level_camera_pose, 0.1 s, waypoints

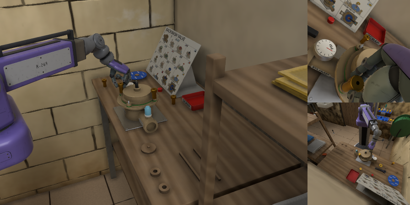R -175 548 1161, -10 99 -1, 97 10 24, 19, tips 14 30 122, 24 64 123, 7 64 123, -8 28 64, -17 31 56. Base. Camera 694, -2 49 87, 100 4 0
R456637540490599499597510524019t500500500i500500500m500500500r500500500l500500500 B500500500

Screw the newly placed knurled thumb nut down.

R456637540491600502595509471005t504518494i498492498m499488496r500500499l500500501
